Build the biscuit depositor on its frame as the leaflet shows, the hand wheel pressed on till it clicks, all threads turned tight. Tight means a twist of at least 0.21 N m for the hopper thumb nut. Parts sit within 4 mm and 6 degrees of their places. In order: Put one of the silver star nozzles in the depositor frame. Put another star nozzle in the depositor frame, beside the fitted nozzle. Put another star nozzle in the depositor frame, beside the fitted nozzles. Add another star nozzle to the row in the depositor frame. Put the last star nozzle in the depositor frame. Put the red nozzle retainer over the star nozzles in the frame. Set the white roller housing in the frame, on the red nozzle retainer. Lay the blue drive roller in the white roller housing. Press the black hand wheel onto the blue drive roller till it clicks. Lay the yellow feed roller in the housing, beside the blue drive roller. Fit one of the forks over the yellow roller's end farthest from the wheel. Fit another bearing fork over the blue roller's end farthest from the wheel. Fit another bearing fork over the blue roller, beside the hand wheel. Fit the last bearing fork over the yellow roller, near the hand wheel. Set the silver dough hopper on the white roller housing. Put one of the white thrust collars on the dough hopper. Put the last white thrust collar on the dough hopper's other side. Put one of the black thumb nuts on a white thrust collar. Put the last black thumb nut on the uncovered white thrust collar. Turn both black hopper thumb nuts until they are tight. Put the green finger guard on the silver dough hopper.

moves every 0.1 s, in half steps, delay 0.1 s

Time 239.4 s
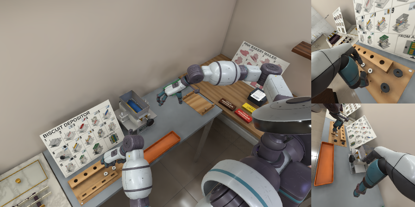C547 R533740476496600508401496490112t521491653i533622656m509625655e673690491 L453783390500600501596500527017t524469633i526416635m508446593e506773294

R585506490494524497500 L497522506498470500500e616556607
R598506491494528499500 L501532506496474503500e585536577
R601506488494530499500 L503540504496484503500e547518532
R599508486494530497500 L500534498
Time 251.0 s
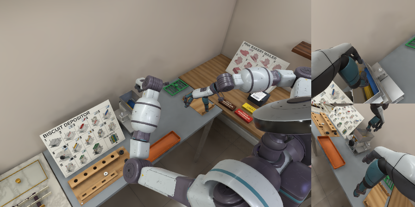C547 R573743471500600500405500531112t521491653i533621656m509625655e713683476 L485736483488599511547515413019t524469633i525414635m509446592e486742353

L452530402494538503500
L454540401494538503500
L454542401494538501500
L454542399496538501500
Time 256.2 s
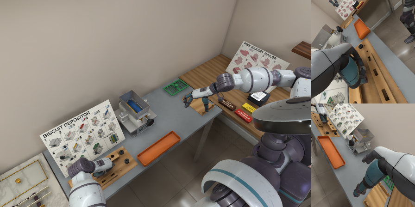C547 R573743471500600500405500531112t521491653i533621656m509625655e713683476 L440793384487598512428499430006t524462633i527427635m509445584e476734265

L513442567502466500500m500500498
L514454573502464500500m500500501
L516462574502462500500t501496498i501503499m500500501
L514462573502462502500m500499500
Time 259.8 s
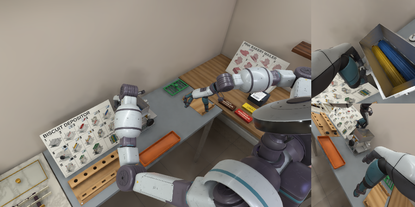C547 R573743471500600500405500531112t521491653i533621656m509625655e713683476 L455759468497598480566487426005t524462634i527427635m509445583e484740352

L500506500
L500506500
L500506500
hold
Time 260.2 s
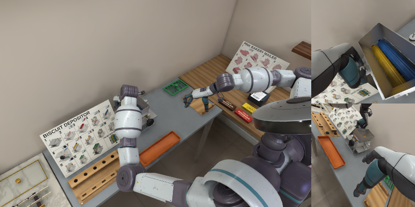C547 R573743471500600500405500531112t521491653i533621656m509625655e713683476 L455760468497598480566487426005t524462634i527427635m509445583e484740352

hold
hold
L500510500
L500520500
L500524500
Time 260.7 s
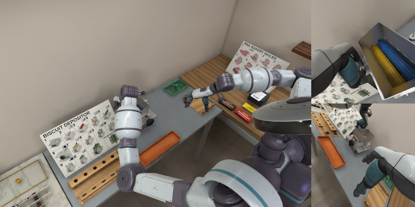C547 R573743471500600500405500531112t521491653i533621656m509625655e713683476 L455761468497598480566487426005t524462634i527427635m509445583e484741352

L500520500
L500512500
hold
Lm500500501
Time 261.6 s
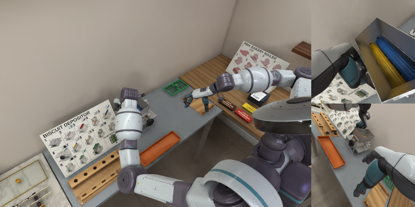C547 R573743471500600500405500531112t521491653i533621656m509625655e713683476 L455765468497598480566487426006t524462634i527427636m509445584e485742351

Lt500501500i500499500
Lt500502500i500498500
Lt500504500i499497500
Lt500507500i499492500m500500503
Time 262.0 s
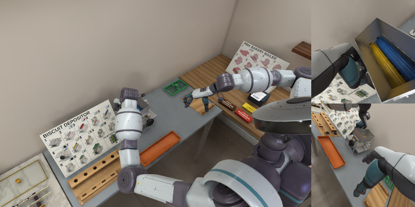C547 R573743471500600500405500531112t521491653i533621656m509625655e713683476 L455765468497598480566487426008t524463634i527425636m509445583e485742351

Lt500508501i499490499m500500506
Lt500507500i499490499m500500507
Lt500503500i499494500m500500506
Lt500500499
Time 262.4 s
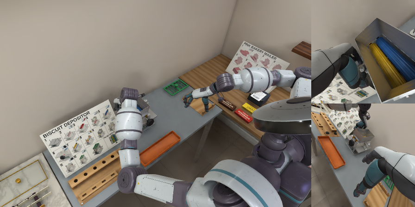C547 R573743471500600500405500531112t521491653i533621656m509625655e713683476 L455765468497598480566487426021t524472634i525415635m509446588e485742351

L500496500m500500502
L500478500
L500452500m500500501
L502426498e482468513
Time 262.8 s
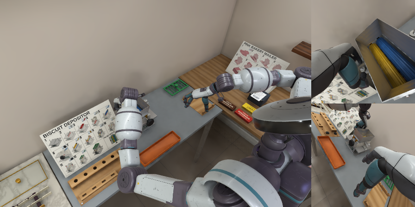C547 R573743471500600500405500531112t521491653i533621656m509625655e713683476 L455764468497598480566487426023t524472633i525412635m509446592e485742351

L503412492500502498500
L501418466504506497500
L502442439506510497500
L503488417508514497500
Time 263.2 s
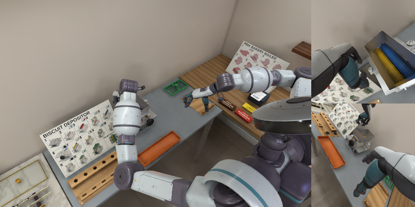C547 R573743472500600500405500531112t521491653i533621656m509625655e713683476 L456747465497598482565488425023t524472633i525412635m509446593e481736351

L501526407510518497500
L503550405509518495500
L504552409509516495500
L504556411508516497500
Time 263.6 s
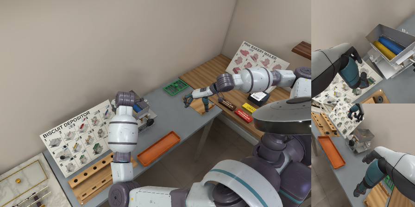C547 R573743471500600500405500531112t521491653i533621656m509625655e713683476 L457750445497599490554493416023t524472633i525412635m509446593e478746324

L504560411508516497500
L505566417507516495500
L504574425507514495500
L502586439506512497500
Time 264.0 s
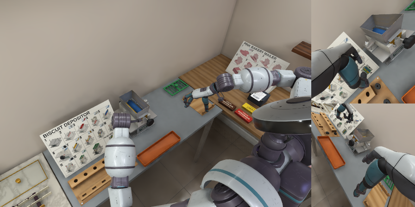C547 R573743471500600500405500531112t521491653i533621656m509625655e713683476 L458761429498600496544497410023t524472633i525412635m509446593e480751304

L502592453504508497500
L502596469504504497500
L500592482
L499572492500502500500
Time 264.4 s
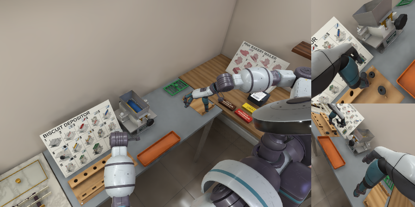C547 R573743471500600500405500531112t521491653i533621656m509625655e713683476 L458783418499600500538500408023t524472633i525412635m509446593e488757285

L500548498
L500524500
hold
hold
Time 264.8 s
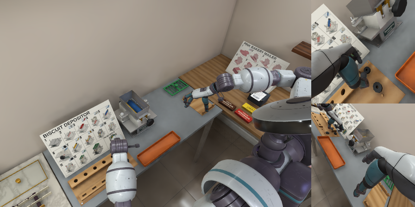C547 R573743471500600500405500531112t521491653i533621656m509625655e713683476 L458791417499600499537500407023t524472633i525412635m509446593e490758284

hold
L504516501
L506530501502500498500
L504534501
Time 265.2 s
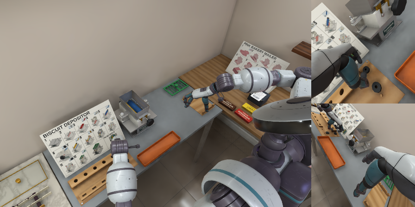C547 R573743471500600500405500531112t521491653i533621656m509625655e713683476 L459794417500600499537500407023t524472633i525412635m509446593e490759284

L500528500500500500500
L502526500
L502522500
L500514500
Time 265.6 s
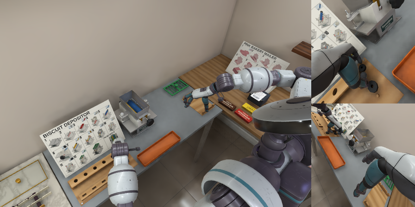C547 R573743471500600500405500531112t521491653i533621656m509625655e713683476 L459800417500600500537500407023t524472633i525412635m509446593e492761283

hold
hold
hold
Lt500498500i500502500
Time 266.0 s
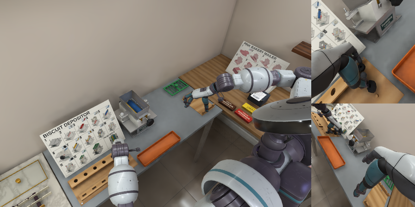C547 R573743471500600500405500531112t521491653i533621656m509625655e713683476 L459801417500600500537500407023t524472633i525412635m509446593e493761283

Lt500495500i501505500
hold
Li501505500
Lt500498500i500505500
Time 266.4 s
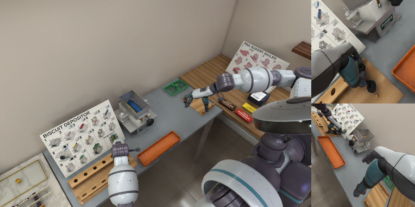C547 R573743471500600500405500531112t521491653i533621656m509625655e713683476 L459801417500600500537500407015t524467633i526417635m509446593e493761283

Li500505500
Lt500498500i500505500
Lt500500499i500502499
Lt501496498i501505497m500500497
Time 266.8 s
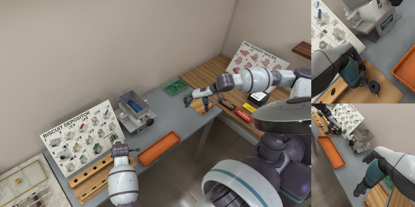C547 R573743471500600500405500531112t521491653i533621656m509625655e713683476 L459801417500600500537500407013t524467633i526421636m509446593e493761283

Lt501491497i502508496m500501496
Lt501491497m500500496
Lt500490497i501510496m500500496
L500496500i501510496m500500496
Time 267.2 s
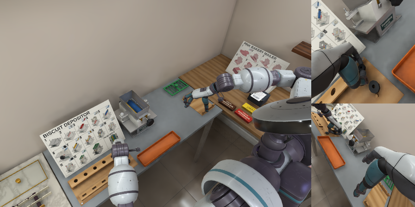C547 R573743471500600500405500531112t521491653i533621656m509625655e713683476 L459801417500600500537500407010t525465632i526422635m509446588e493761283

L500474500m500500496
L502448502m500500496
L507422505500496500500
L515406510500494500500t501491497m500500496
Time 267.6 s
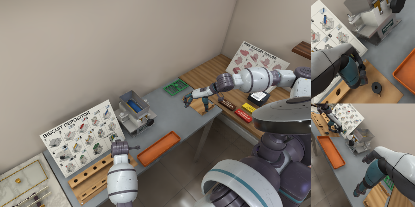C547 R573743471500600500405500531112t521491653i533621656m509625655e713683476 L460791418500600500538500408010t524465633i526422635m509446583e490759284

L523398517500490500500
L531400522500486500500
L542406529498482500500m500498498
L549410536498478500500
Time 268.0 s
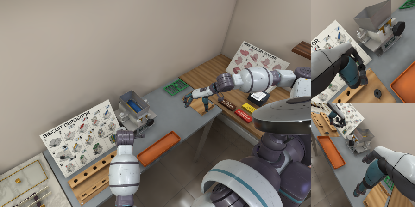C547 R573743471500600500405500531112t521491653i533621656m509625655e713683476 L466770422500600500547500412010t524465633i526422635m509445579e487758293

L553416545498478500500
L554422553498478500500
L551430566500480500500
L547440578500484500500e500486619
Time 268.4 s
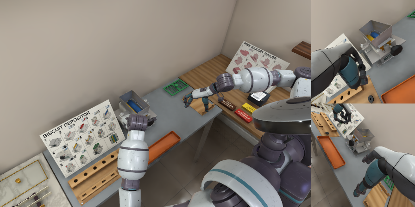C547 R573743471500600500405500531112t521491653i533621656m509625655e713683476 L476755431500600500560500420011t524465633i526422635m509444578e487758308

L540454589498488500500
L533464596498492500500
L528474601500496500500
L522482604
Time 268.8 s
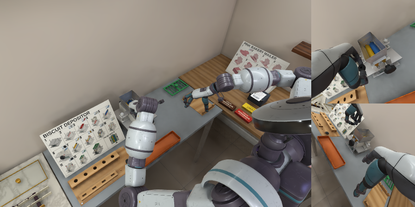C547 R573743471500600500405500531112t521491653i533621656m509625655e713683476 L484746450500600499566500425011t524465633i526422635m509444578e488755333

L520488604
L520488604
L521490606e518462584
L521490606502498502500e494440574
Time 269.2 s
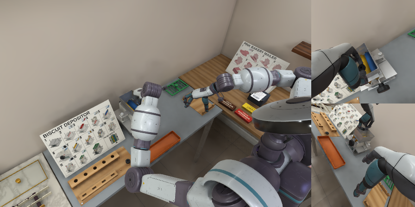C547 R573743471500600500405500531112t521491653i533621656m509625655e713683476 L489743476500600499566499425011t524465633i526422635m509444578e494746359

L518500604e480424561
L515516599e498444557
L511546577e520484540
L511574553e527516519
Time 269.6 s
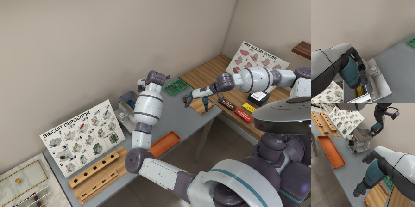C547 R573743471500600500405500531112t521491653i533621656m509625655e713683476 L492744495499600499567499426011t524465633i526422635m509444578e492735370

L504570526
L499550508
L498528498
hold
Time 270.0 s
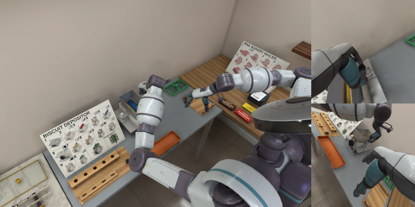C547 R573743471500600500405500531112t521491653i533621656m509625655e713683476 L493757500500600499567500426011t524465633i526422635m509444578e496738372

L500502500
hold
hold
hold
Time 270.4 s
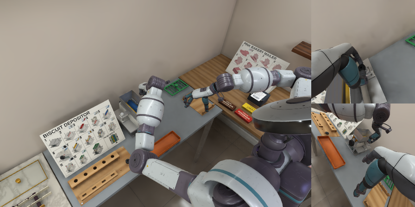C547 R573743471500600500405500531112t521491653i533621656m509625655e713683476 L493758500500600500567500426011t524465633i526422635m509444578e497739372

L496502501500500498500
L494506503498500498500
L496508503
L500508502
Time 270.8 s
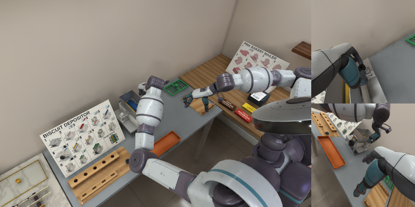C547 R573743471500600500405500531112t521491653i533621656m509625655e713683476 L492758500500600499567499426011t524465633i526422635m509444578e497739372

L500506500
L500506500
L500506498
L500508498
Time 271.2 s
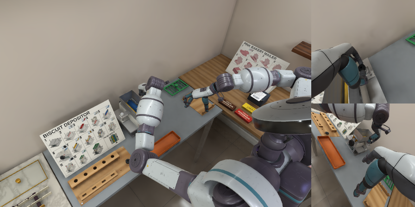C547 R573743471500600500405500531112t521491653i533621656m509625655e713683476 L492760500500600499567499426011t524465633i526422635m509444578e497739372

L500506500
L500506500
L500504500
hold
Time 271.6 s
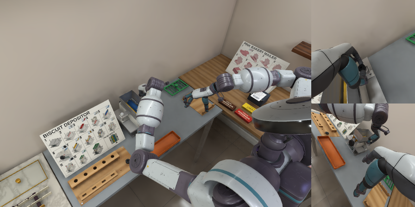C547 R573743471500600500405500531112t521491653i533621656m509625655e713683476 L493761500500600499567499426011t524465633i526422635m509444578e497740371

hold
L500506500
L500512500
hold
L500502500
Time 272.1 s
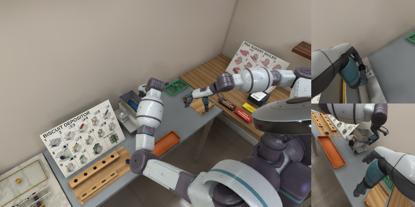C547 R573743471500600500405500531112t521491653i533621656m509625655e713683476 L493763500500600499567499426011t524464633i526422635m509444578e498740371

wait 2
Lt501495498i501505498
Lt499500500i500501500
Lt500501500i500499500
hold
Lt500501500
Lt500502500i500499500
Lt500506501i499495500m500500501
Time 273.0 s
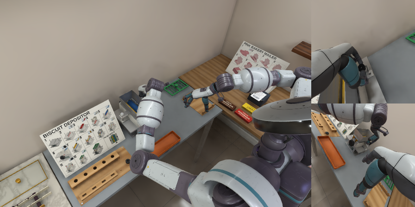C547 R573743471500600500405500531112t521491653i533621656m509625655e713683476 L493763500500600499567499426013t524466633i526420635m509444578e498741371

Lt500510502i499489500m500501506
Lt500507500i499491500m500500507
Lt500502499i500496500m500500507
Lm500500507
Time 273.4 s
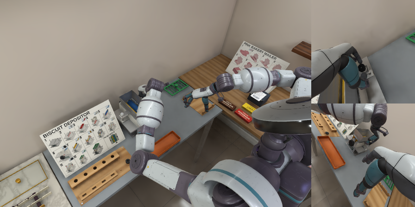C547 R573743471500600500405500531112t521491653i533621656m509625655e713683476 L492763500500600499567499426027t524475634i525410635m509445584e498741371

Lt500498500i500501500m500501506
L500486500t500499500m500501505
L500464500
L502438488
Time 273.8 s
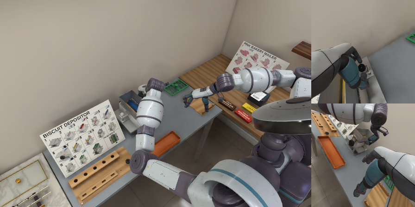C547 R573743471500600500405500531112t521491653i533621656m509625655e713683476 L492761500500600499567499426025t524473633i525411635m509445592e497739372

L508426467e479480493
L514434442e468488472
L519456417e448490446
L522478398e448502430
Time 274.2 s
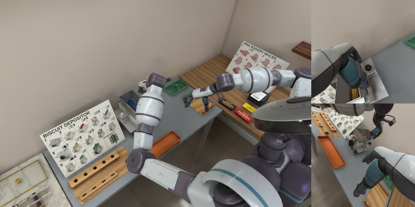C547 R573743471500600500405500531112t521491653i533621656m509625655e713683476 L495747491500600500567500426025t524473633i525411635m509446593e490737366

L524484394e462514428
L524486394498502498500e472520429
L520494394498504498500e475522423
L510504394498508498500e474522413
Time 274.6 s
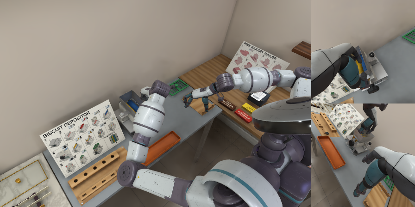C547 R573743471500600500405500531112t521491653i533621656m509625655e713683476 L499743471499600500566501425025t524473633i525411635m509446593e484739354

L498514393498514498500
L484530397498518498500
L473542403498524498500
L464554412498528498500
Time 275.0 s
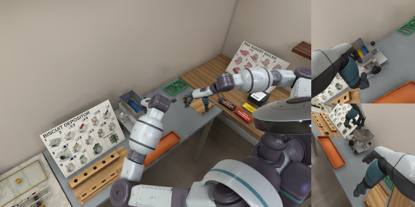C547 R573743471500600500405500531112t521491653i533621656m509625655e713683476 L498747447499600501557501418025t524473633i525411635m509446593e477745325

L455562421498530498500e488508368
L450564426498532498500e495502372
L448566428500532498500
L448566428500532498500
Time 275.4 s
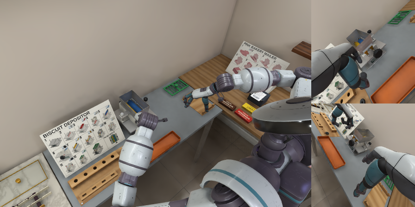C547 R573743471500600500405500531112t521491653i533621656m509625655e713683476 L489760430499600499537500407025t524473633i525411635m509446593e475745298

L448568426500532498500
L446568429500532500500
L446566429502532500500
L450568432502532498500
